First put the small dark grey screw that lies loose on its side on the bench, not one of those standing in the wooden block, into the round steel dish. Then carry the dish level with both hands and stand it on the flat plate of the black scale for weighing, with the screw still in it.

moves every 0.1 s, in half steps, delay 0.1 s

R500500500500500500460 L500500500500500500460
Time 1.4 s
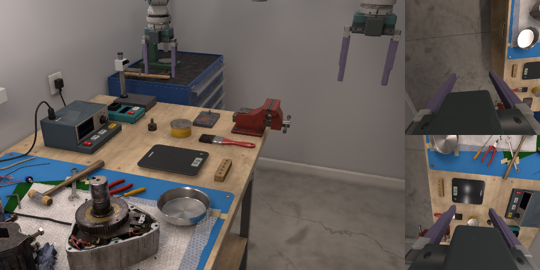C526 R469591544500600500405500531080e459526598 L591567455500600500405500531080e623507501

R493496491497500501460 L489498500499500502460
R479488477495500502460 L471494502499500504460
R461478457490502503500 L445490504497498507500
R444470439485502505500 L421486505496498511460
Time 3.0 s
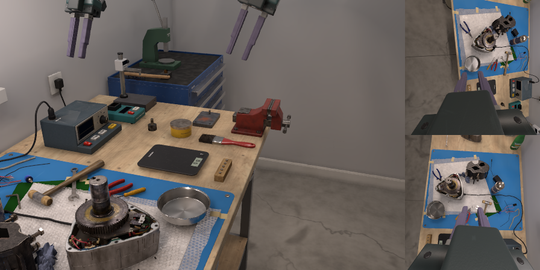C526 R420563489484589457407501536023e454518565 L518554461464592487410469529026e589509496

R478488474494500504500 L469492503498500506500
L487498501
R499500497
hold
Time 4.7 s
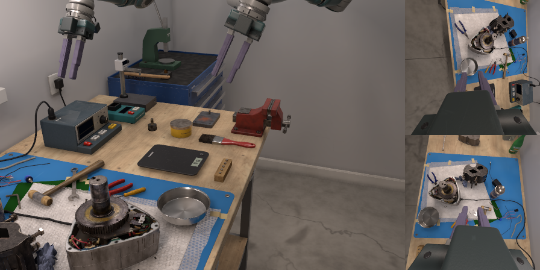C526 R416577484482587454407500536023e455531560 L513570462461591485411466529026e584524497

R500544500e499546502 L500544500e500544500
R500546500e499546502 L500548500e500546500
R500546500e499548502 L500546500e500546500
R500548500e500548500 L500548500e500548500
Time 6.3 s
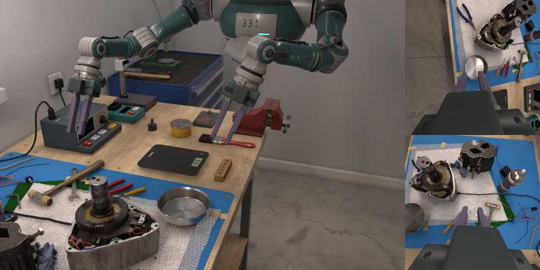C526 R416617484482587454407500536023e455572560 L513610462461591486411466529026e584565497

R500546500e499548502 L500546500e500548500
R498550499e502548501 L500550500e500548500
R500548500e502548501 L500550500e500548500
R500546500e500546500 L500546500e500546500
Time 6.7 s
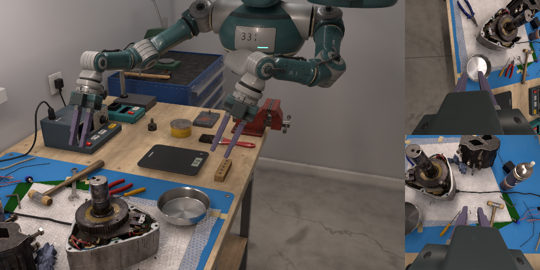C526 R416626484482587454407500536023e455580560 L513618462461591485411466529026e584573497

R500546500e499548502 L500546500e500546500
R500548500e499548502 L500548500e500548500
R500548500e499548502 L500548500e500548500
R500546500e500548500 L500546500e500548500
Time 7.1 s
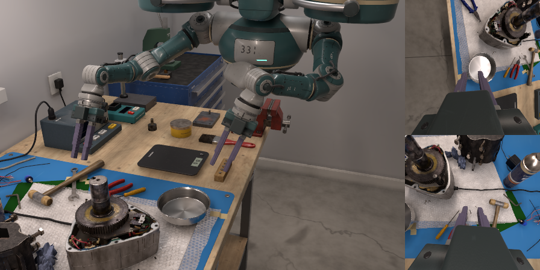C526 R416637484482587454407500536023e455592560 L513629462461591486411466529026e584585497

R500550500e502550501 L500550500e499550502
R500546500e502548501 L500546500e500546500
R500548500e500548500 L500548500e500546500
R500546500e499548502 L500546500e500546500
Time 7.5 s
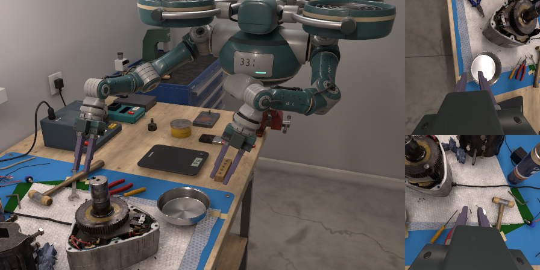C526 R416645484482587454407500536023e455599560 L513638462461591486411466529026e584592497

R500546500e499548502 L500546500e500548500
R500542500e499546502 L500542500e500546500
R500538500e499544502 L500536500e500542500
R498530499e500536500 L500530500e501534498
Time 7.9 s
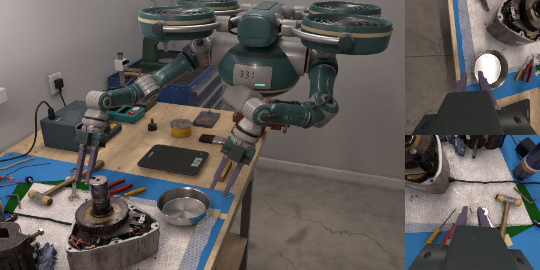C526 R416656484482587454407500536023e455611560 L513648462461591485411466529026e584604497

R498522499e500526500 L500524500e500526500
R500516500e500516500 L501516498e500516500
R500510500 L500510500
L500504500
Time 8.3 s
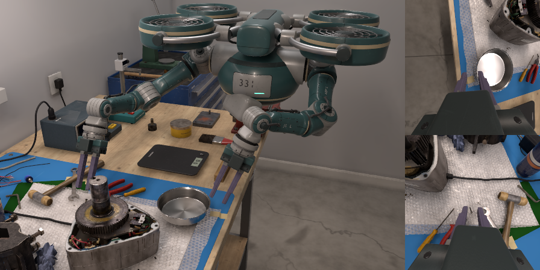C526 R416659484482587454407500536023e454615560 L513652462461591486411466529026e584608497

hold
hold
R501520492503500499500
R502538484505502498500
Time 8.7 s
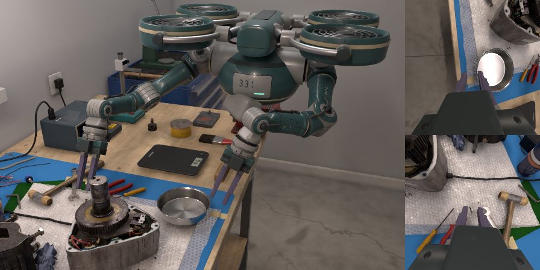C526 R415660484482587454407500536023e454615560 L513653462461591485411466529026e584608497

R502544484
R501538492
R498528499
R500520500
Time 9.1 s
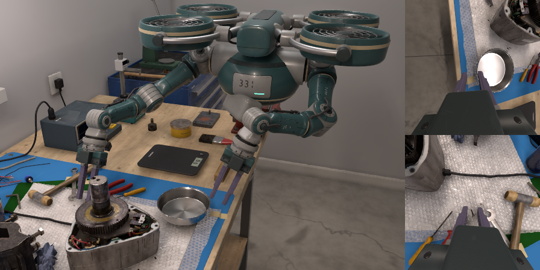C526 R416669482483588456407500536023e457615554 L513653462461591486411466529026e584608497

R500510500
hold
hold
R500504500500500500477
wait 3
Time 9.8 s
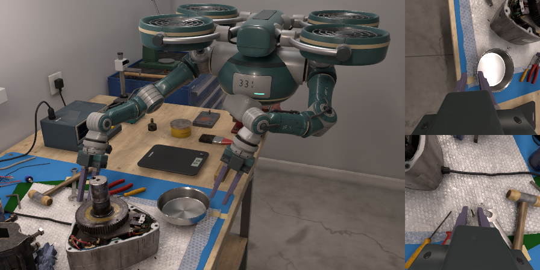C526 R416670482483588456407500536023e458615554 L513653462461591486411466529026e584608497

hold
hold
hold
hold
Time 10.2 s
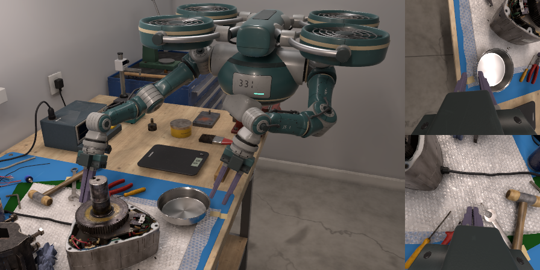C526 R415670482483588456407500536002e458615554 L512653462461591486411466529026e584608497

hold
hold
R509484499
R516462498503500499500
R532436495503498499500
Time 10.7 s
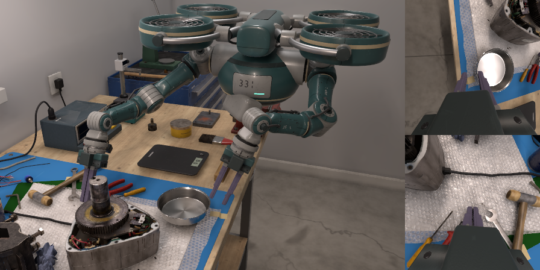C526 R417666482483588456407500536002e457615555 L513653462461591486411466529026e584608497

R550426492505498498500
R580436489508498497500
R604450483510498496500
R618462480510496496500
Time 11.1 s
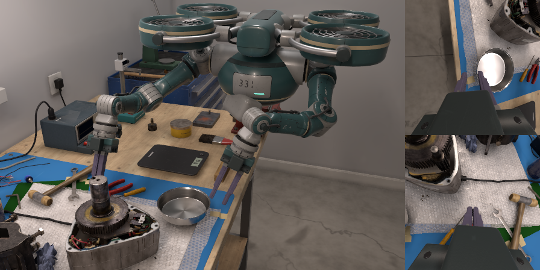C526 R429655480484590459406499535002e457614555 L513653462461591486411466529026e584608497

R620468479510496496500
R621478481511498494500
R624488480511498494500
R624504480511496494500
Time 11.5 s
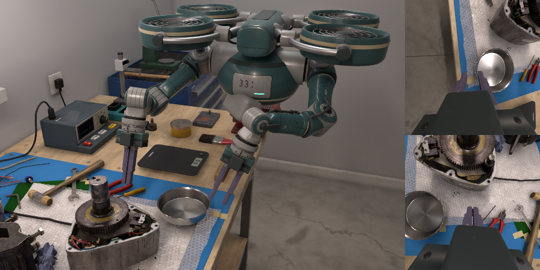C526 R453649476487593466406500534002e462615548 L513653462461591485411466529026e584608497

R621514481510496496500
R612520484510498496500
R598518485508498497500
R574512488507498498500
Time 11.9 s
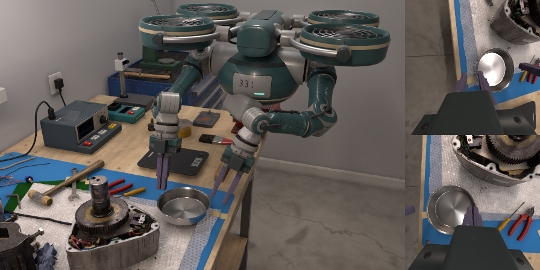C526 R479652472491596473405500532002e475617538 L513653462461591485411466529026e584608497

R551508490505498498500
R526504495
hold
hold
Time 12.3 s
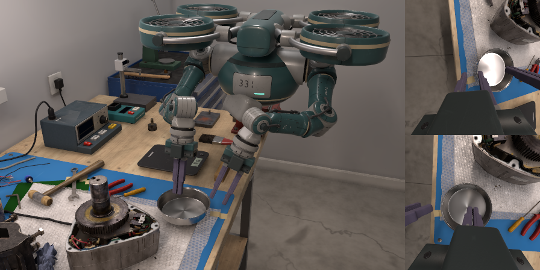C526 R486653470492597475405500531002e480616535 L513653462461591486411466529026e584608497

hold
R500520500
R502540501
R504554501
